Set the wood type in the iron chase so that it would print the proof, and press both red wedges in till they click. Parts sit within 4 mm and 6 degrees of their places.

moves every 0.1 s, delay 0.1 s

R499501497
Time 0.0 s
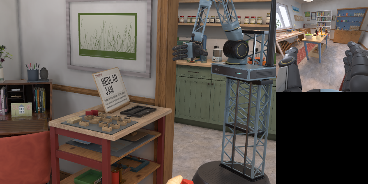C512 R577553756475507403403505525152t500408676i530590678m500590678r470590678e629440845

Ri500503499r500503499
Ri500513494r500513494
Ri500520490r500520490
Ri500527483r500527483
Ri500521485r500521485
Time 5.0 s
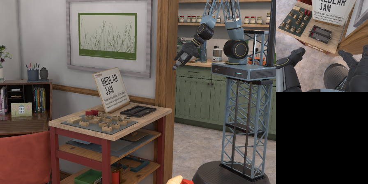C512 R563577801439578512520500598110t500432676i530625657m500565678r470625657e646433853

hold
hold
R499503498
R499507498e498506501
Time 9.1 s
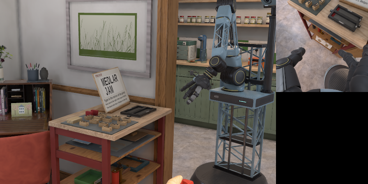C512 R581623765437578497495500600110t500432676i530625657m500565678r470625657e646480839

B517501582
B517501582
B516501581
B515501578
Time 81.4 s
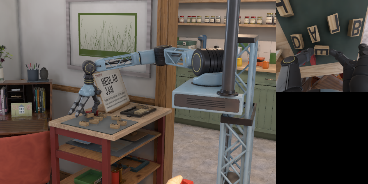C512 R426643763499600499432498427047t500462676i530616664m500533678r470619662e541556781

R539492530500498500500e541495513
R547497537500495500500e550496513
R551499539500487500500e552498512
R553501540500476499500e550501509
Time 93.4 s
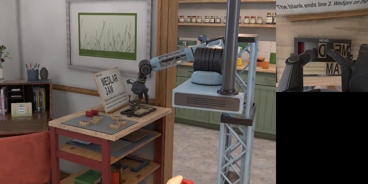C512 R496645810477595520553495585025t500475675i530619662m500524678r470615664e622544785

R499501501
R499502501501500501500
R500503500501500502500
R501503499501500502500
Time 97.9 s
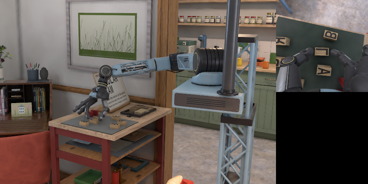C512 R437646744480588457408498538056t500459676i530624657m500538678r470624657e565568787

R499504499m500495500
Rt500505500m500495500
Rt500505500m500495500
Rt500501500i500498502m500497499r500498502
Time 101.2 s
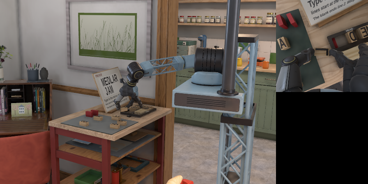C512 R479638778476588541586499552047t500463676i530616664m500534678r470616664e604564788

R513500532501544498500e468513502
R512501533500544498500e466498503
R511502533500543498500e465470505
R509502531501540499500e465450505
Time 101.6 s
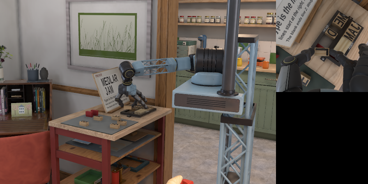C512 R485639791504588547600499494047t500463676i530616664m500534678r470616664e594568789

R507502526501533499500e470456503
R505503517500522499500e481479501
R503502509500511500500e491495500
R501501503500504500500
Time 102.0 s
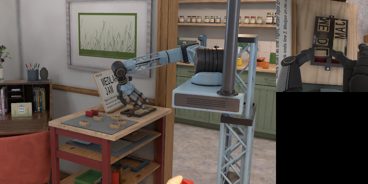C512 R488640802526588541586498450047t500463676i530616664m500534678r470616664e583553790

hold
hold
hold
hold
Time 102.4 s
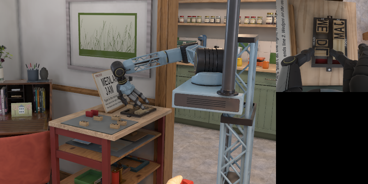C512 R489640803527588540585498447047t500463676i530616664m500534678r470616664e582553790

hold
R501504501499500499500
R503507503498499497500
R502509503498499497500
R500509501499500498500
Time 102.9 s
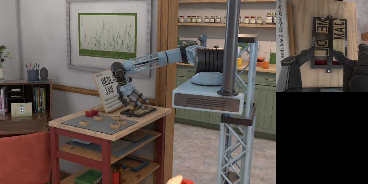C512 R489642804529588538585495447047t500463676i530616664m500534678r470616664e581554790

R499508499
R500506500
R500503500
R500502500
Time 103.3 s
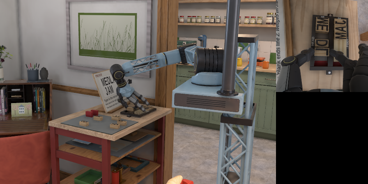C512 R489645804530588538585494447047t500463676i530616664m500534678r470616664e580555790

R498501500
R499501501
R500502500501500501500
R501503499501500502500
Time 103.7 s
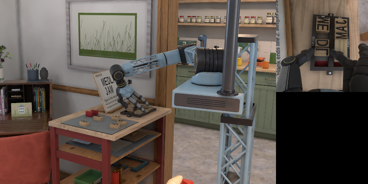C512 R489646804530588538585494447047t500463676i530616664m500534678r470616664e580555790

R501503499501500503500
R501501500501500503500
R502501502
R504500504
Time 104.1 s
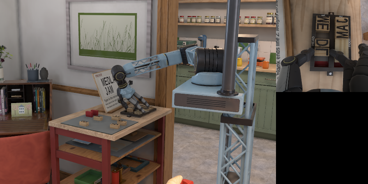C512 R489647804527588539585498447047t500463676i530616664m500534678r470616664e582556790

R506500508
R508500511
R508500512e509500500
R508500511e509501500
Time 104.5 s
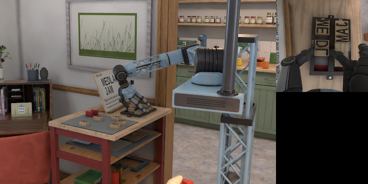C512 R492647807527588539585498447047t500463676i530616664m500534678r470616664e584555790

R506500509e507500500
R505500507
hold
R501500501
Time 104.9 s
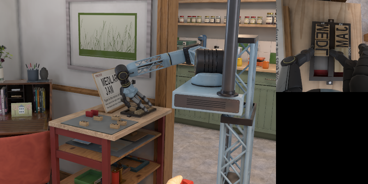C512 R494647811527588539585498447047t500463676i530616664m500534678r470616664e587555790

R500500500
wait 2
R500499500t500501500m500499500
Rt500499500m500499500
Rm500501500
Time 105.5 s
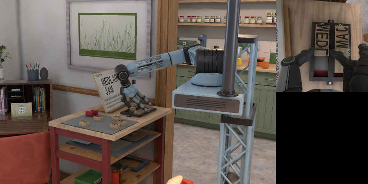C512 R494647811527588539585498447048t500463676i530616664m500534678r470616664e587555790

R500499500t500499500m500501500
R500496500t500499500m500502500
R500492499i500501499m500502500r500501499
R498486497i500505496m500502500r500504497
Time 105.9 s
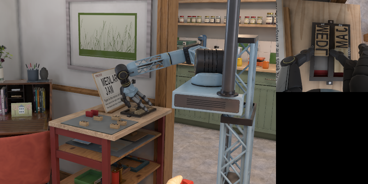C512 R494646811527588539585498447050t500462676i530616664m500535678r470616664e587555790

R494482494t500499500i500507495m500502500r500506495e496494501
R483486485501499500500t500498500m500503500r500506495e484497500
R471493474500498500500i500504497m500502500e472501500
R461499463t500498500r500503498e460504499
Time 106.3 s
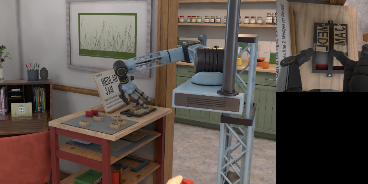C512 R490640807526588540585498448054t500461676i530623659m500538678r470622659e585552790

R455499458500498500500e453504497
R454500455500497500500i500501499e450505495
R453499456500497500500e448501493
R453500456500498500500e441479488
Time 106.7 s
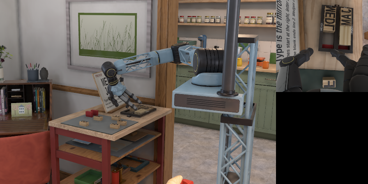C512 R472640790525588541587498451055t500459676i530624657m500538678r470625657e568554789

R452500455500498500500e438465484
R452499455500497500500e439476481
R453499455e446497481
R458503460499498500500e454508482
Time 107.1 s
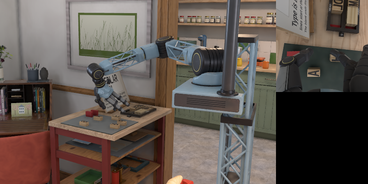C512 R454640771524587542588498453055t500459676i530625657m500538678r470625657e543545782

R463503466500498501500e463509484
R476504476500498501500
R487503487
R495501496
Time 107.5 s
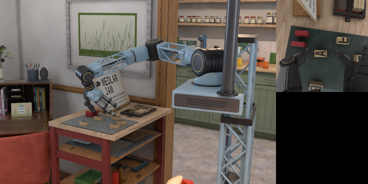C512 R441641759523588542589498455055t500459676i530625657m500538678r470625657e528548775

hold
hold
hold
R500504500
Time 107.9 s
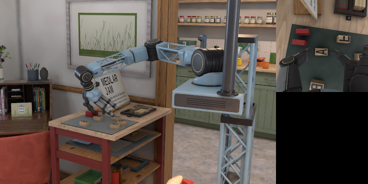C512 R440641758523588542589498455055t500459676i530625657m500538678r470625657e526549775

R499508500
R499511500
R499512500
R500511500
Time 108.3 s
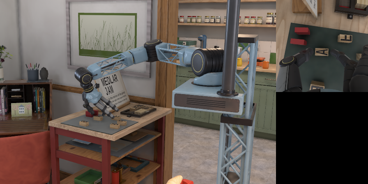C512 R440645758523588542589498455055t500459676i530625657m500538678r470625657e526550774

R500510500t500501500m500498500
R500506500t500504500m500495500
R500504500m500495500
R500501499t500504500m500495500
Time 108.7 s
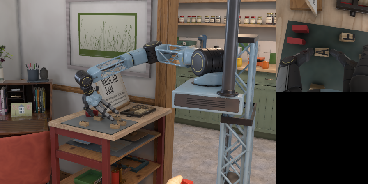C512 R440648758523588542589498455051t500461676i530625657m500535678r470625657e525552774

Rt500504500m500495500
Rt500501500m500498499
Rt500501500i500496503m500497499r500498502
Ri500494505r500497503
Ri500494505r500496503
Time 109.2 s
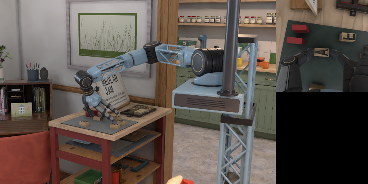C512 R440648758523588542589498455047t500463676i530624658m500533678r470624657e525552774

Ri500495504
R500497500r500497502
R500493500r500496503
R502486502
